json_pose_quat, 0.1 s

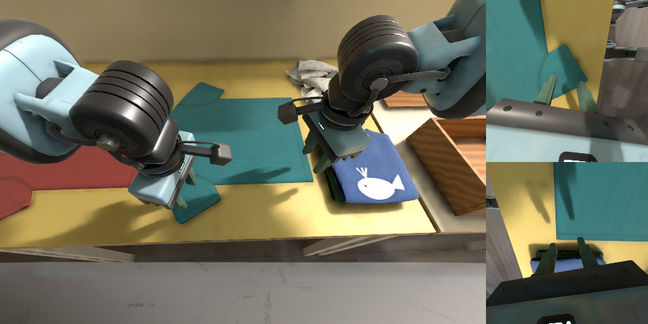R 437 -151 64, 0 0 -100, 96 28 0, 40. L 365 113 55, 0 0 -100, -97 24 0, 40. Base. Head 0 58. Camera 225 0 391, 53 0 -85, 0 -100 0
{"right": {"position": [0.437, -0.151, 0.064], "rotation": [0.001, 0.599, 0.801, -0.003], "gripper": 0.040}, "left": {"position": [0.365, 0.113, 0.055], "rotation": [0.001, 0.618, -0.786, 0.002], "gripper": 0.040}, "base": [0.000, 0.000, 0.000], "head": [0.001, 1.014]}

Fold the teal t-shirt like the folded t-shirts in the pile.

{"right": {"position": [0.436, -0.150, 0.052], "rotation": [0.000, 0.640, 0.768, -0.003], "gripper": 0.036}, "left": {"position": [0.359, 0.111, 0.048], "rotation": [0.004, 0.658, -0.753, -0.001], "gripper": 0.036}, "head": [0.000, 1.011]}
